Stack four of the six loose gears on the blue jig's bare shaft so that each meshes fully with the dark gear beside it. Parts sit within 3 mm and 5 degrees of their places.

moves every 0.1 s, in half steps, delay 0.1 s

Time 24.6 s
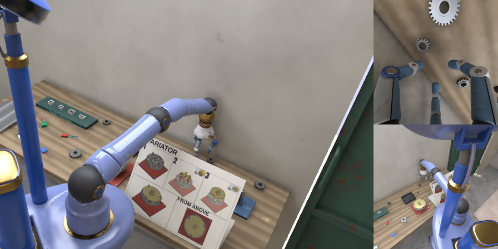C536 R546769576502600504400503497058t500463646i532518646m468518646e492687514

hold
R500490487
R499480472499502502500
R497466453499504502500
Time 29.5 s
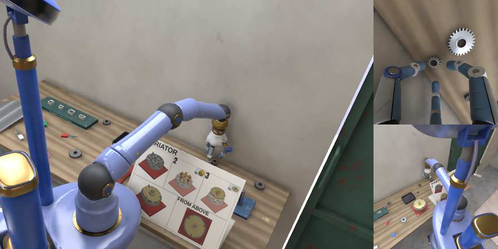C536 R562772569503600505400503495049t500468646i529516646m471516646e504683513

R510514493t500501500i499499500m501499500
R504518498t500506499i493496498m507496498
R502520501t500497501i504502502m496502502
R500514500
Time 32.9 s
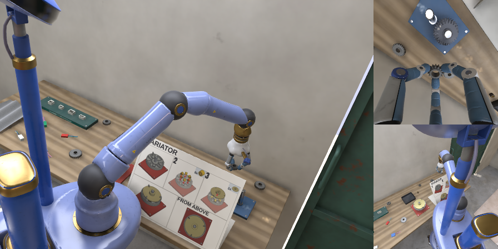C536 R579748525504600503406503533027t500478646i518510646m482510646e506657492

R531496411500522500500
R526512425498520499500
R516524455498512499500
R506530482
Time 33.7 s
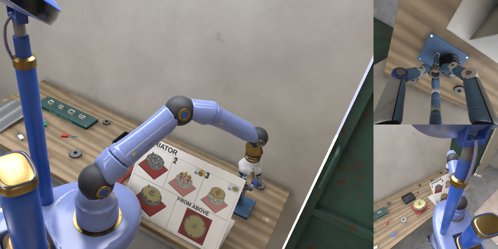C536 R586752506505600502412503548027t500478646i518510646m482510646e510657487

hold
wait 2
R500508500
R503516500500498500500
R503514500
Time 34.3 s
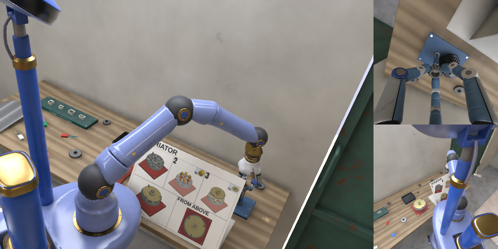C536 R586753506505600502412503547027t500478646i518510646m482510646e510658487

R500510500
R498510499
R500514500
R500522500
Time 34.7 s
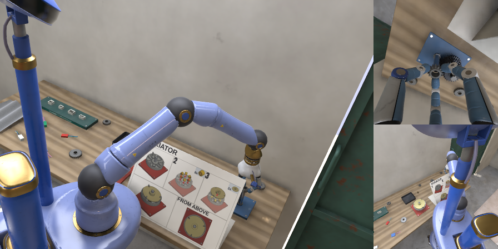C536 R586756506505600502412503547027t500478646i518510646m482510646e511659487

R500530500
R500540500
R500546500
R500540500
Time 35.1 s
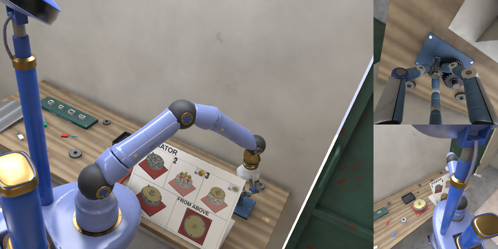C536 R586763506505600502412503547027t500478646i518511646m482510646e513663488

R500534500
R500526500
R500520500
R500518500i486491493m517491491
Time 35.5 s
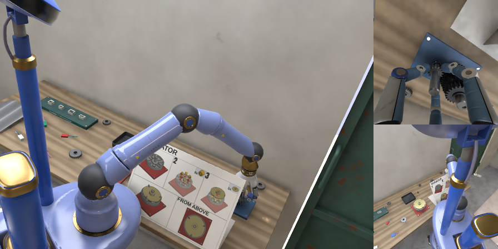C536 R586770506505600502412503547027t500478646i518511646m482510646e515666489

R500514500
R500508500
hold
hold
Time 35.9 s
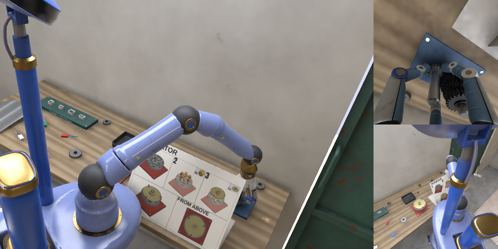C536 R586773506505600502412503547026t500478646i519510646m482510646e516667489

R500500500t500509496i489494495m512493494
R500498500t500503499i496498499m504498499
Rt500499500i501500500m499500500
R500496500t500499500i501501500m499501500e496500505
R500482500t500498500i501501500m499501500e495492504
R500464500t500498500i501501500m499501500e490482497
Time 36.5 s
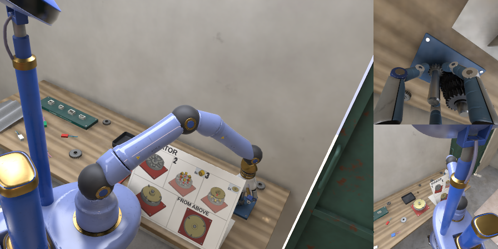C536 R586771506505600502412503547031t500476646i521511647m480511647e515666489

R500438500t500495500i504503500m495503500e485470494
R498416499t500489500i510506500m489506500e479462492
R495404504t500485500i513508500m486508500e474458491
R487408510502498501500e470460493
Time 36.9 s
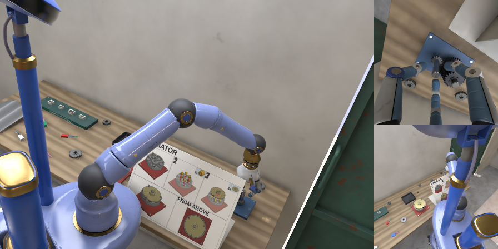C536 R586754506505600502412504547051t500465646i529516647m471516647e510658487

R467432528500494503500m493504500
R443462547498490503500i503502500
R431484559497488500500
R429494559499488502500
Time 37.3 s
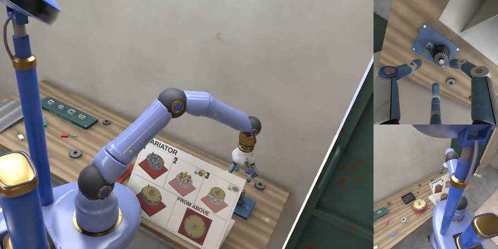C536 R575744515505600502409503541065t500459646i535520647m465520647e501650489

R429498559498488503500
R430498560498488503500
R427498561498488503500e460486523
R429498559499488502500e459488522
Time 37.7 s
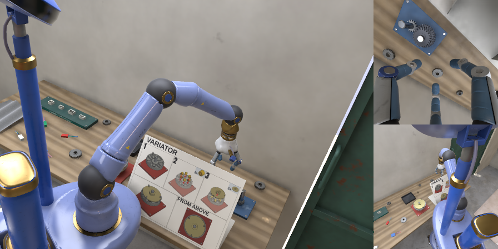C536 R559744529503600501405503532066t500459646i535520647m465520647e492646494

R429500559500488503500e464492518
R429498559500488503500
R430496560499488502500
R429498559498488503500
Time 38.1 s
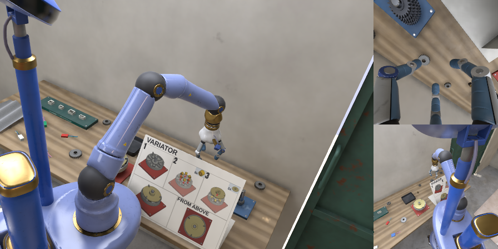C536 R543743542502600501403502523066t500459646i535520647m465520647e484644497

R431500559498490503500
R438498553500490503500
R450498540500492503500
R468498526499494502500
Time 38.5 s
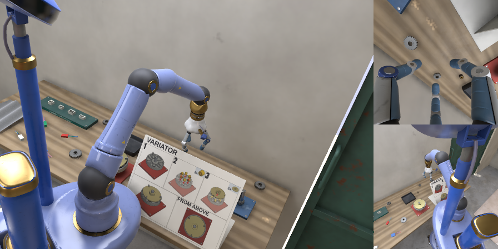C536 R529743553500600500401500516066t500459646i535520647m465520647e478644500

R485500514
hold
hold
hold
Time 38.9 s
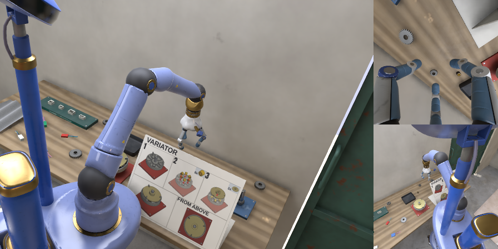C536 R527743555500600500401500515066t500459646i535520647m465520647e478644501

B499502500
B497506500
B493513500
B490519501
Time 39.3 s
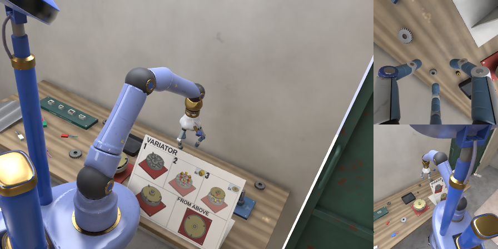C536 R525743556500600500401500515066t500459646i535520647m465520647e475644503

B487524501
B485529500
B483533500
B482536501
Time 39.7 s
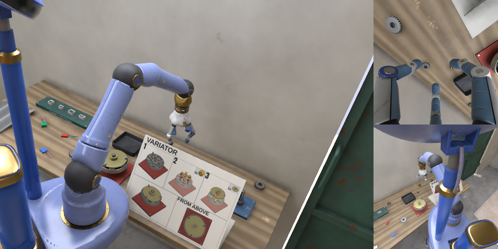C536 R512743562500600500401500515066t500459646i535520647m465520647e462644509

B482537501
B481536500
B482534500
B484531500
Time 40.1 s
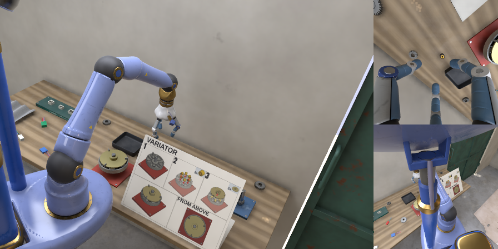C536 R496743570500600500401500515066t500459646i535520647m465520647e446644517

B486528500
R500500500 B489522500
B492516500
B495509501
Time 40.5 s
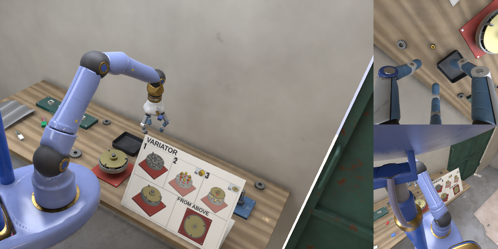C536 R485743575500600500401500515066t500459646i535520647m465520647e436644522

hold
hold
hold
hold
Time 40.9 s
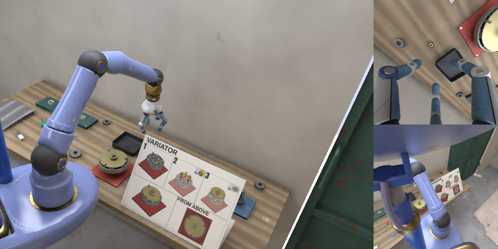C536 R485743576500600500401500514066t500459646i535520647m465520647e435644522

hold
hold
R487502510
R473506522
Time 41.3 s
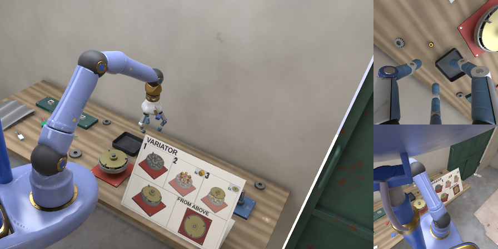C536 R484743577500600500401500514066t500459646i535520647m465520647e435644522

R454510538
R439512552
R429514559
R422516564
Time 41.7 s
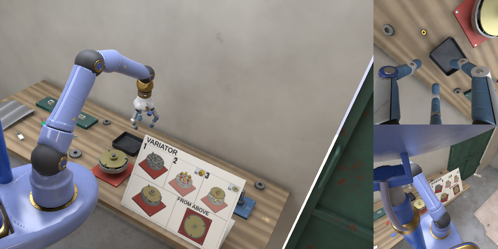C536 R471746587500600499401500514066t500459646i535520647m465520647e430647527

R420518567
R421516569e463528537
R421516566
R421518566
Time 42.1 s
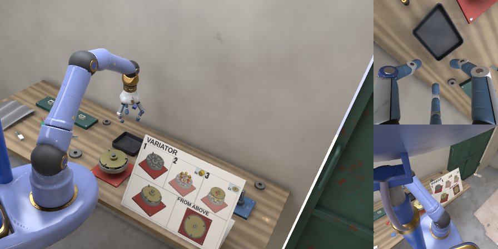C536 R453750602500600499401500515066t500459646i535520647m465520647e422653535

R421518566
R421520566
R425528564503500500500
R433538557
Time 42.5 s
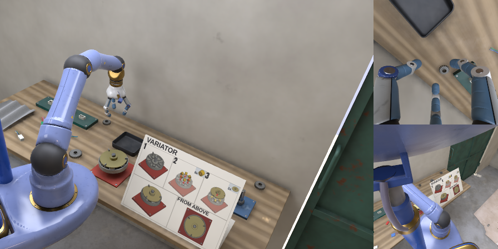C536 R436755616500600499401500515066t500459646i535520647m464520647e416663543

R448552546
R463562533
R481554516e487538518
R494538505
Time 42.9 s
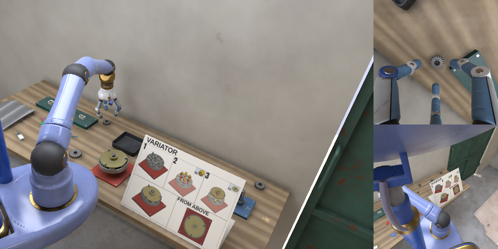C536 R427767624500600499401500515066t500459646i535520647m464520647e412675549

R500518500
hold
hold
hold
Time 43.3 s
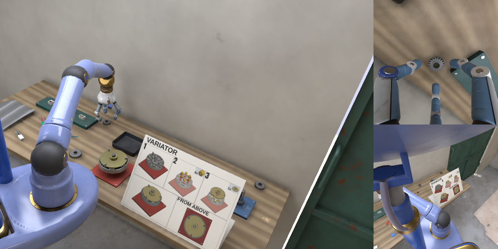C536 R427769624500600500401500515066t500459646i535520647m464520647e412676550

R500500500
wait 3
R500512500500504500500t500504500i496498500m505498500
R498526499500508500500
R498530499500508500500t500505500i496498500m505498500
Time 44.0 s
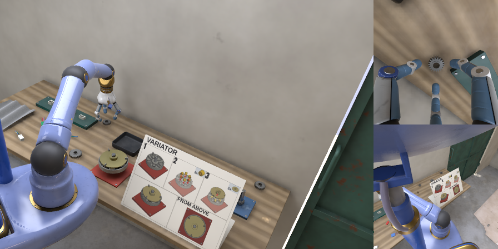C536 R427771624500600500401500517062t500461646i534519647m466519647e412677550

R500528497500508500500t500504500i496497500m504497500
R500524500500506500500t500504500i496497500m504497500
R500518500t500504500i496498500m504497500
R500510500500502500500t500504500i495498500m505497500
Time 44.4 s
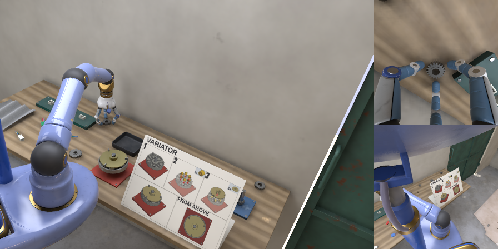C536 R427777624500600500402500521051t500466646i529516647m472516647e412680551

Rt500504500i495498500m505497500
Rt500504500i496498500
Rt500504500i496497500m505497500
Rt500504500i496497500m505497500
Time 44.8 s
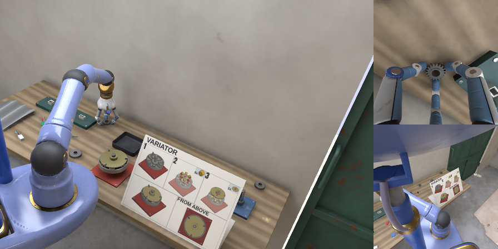C536 R427778624500600500403500522041t500471646i525515647m476514647e412680551

Rt500499500i500499500m502499500
Rt500504498i493496497m506497497
Rt500509496i487493494m512493494
Rt500514495i483490492m516491492
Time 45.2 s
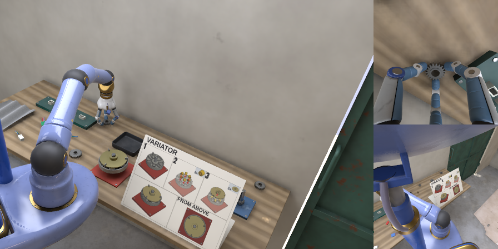C536 R427778624500600500403500522037t500472646i524513646m478513646e412680551

hold
hold
R500484500m512493495
R501466498
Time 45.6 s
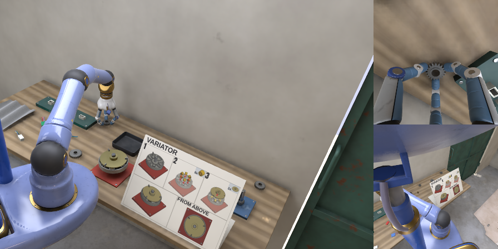C536 R427778624500600500403500522035t500473646i523514646m480511645e412680551

R504444495
R509426492500502500500
R520420477500504500500
R533424465500506500500i485488493m513493494
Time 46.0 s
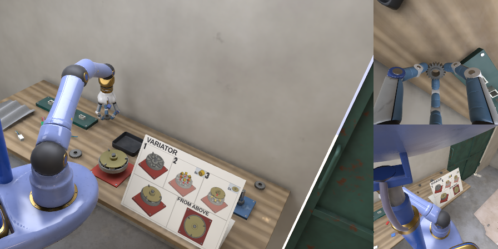C536 R428765622500600500403500523035t500473646i522514646m480511646e413669547

R545440453500508500500
R552456447500508500500e511446466
R557470440497510500500e512454467
R558478439497512500500e518460469
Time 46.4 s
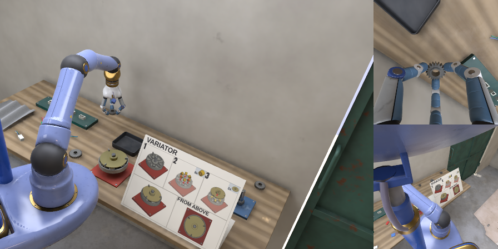C536 R439753612500600501404500529035t500473646i523513646m480511646e415657539

R560482440498510499500e521462468
R561482438498510499500e521466468
R560482440499510502500e520470470
R561484438499510502500
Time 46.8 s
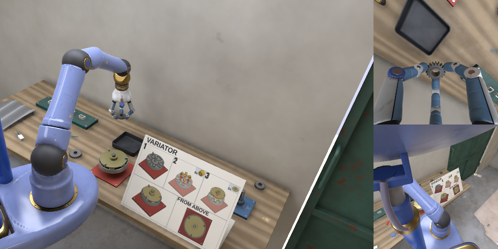C536 R452749598500600501407500537035t500473646i523513646m480511645e420648531

R561484438498512499500i485488492
R558482439498512499500
R556482442500510500500
R552486447500508500500
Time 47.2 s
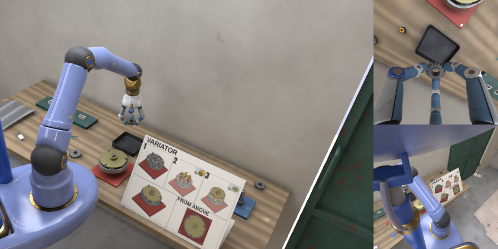C536 R465745585500600501410500545035t500473646i523513646m480511645e425643524

R540488460497506500500
R525492476497506500500
R511496488
R504498495i485487493m512493495
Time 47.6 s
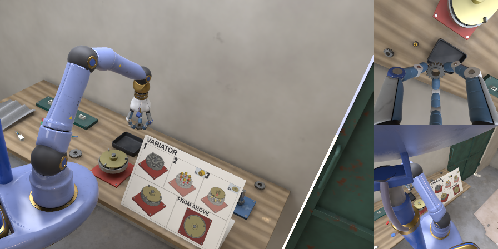C536 R473743577500600500413500549035t500473646i523513646m480511645e427641521

hold
hold
hold
B502496500
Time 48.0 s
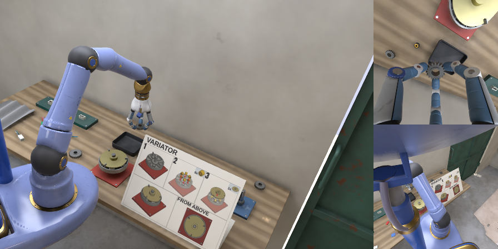C536 R473743577500600500413500549035t500473646i524512646m481511646e427641522

B505488500
Ri485488492m510493495 B509480500
B513472499
B517464499
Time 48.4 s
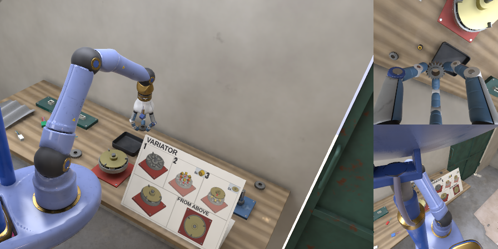C536 R479743573500600500413500549035t500473646i524512646m481511646e436641517

B520457499
B523452499
B525447499
B527442499
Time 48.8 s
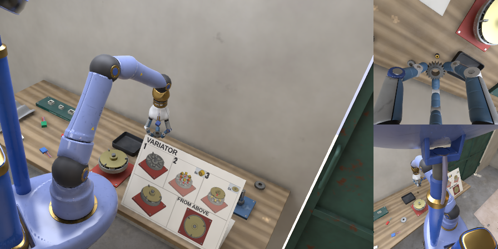C536 R499743563500600500413500549035t500473646i524512646m481511646e456641506

B528439499
Rt501513495m509493496 B528439499
B529438499
B528439499
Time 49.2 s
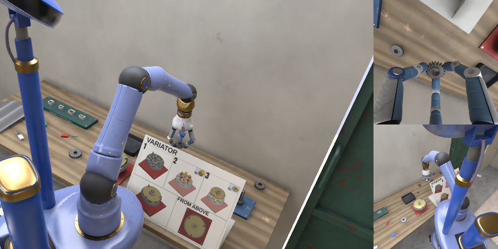C536 R525743549500600500413500549035t500473646i524512646m481511646e482641492

B527442499
B526445499
B524449499
B521455499
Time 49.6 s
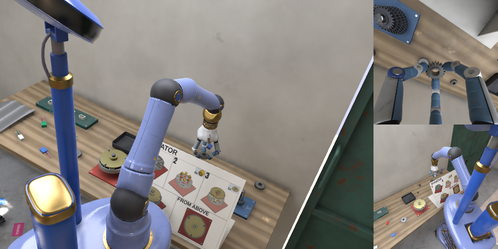C536 R550743535500600500413500550035t500473646i523512646m480511646e506641479

B518461499
B514468499
B511476499
Rt501513495i485488492m508494496 B508484500
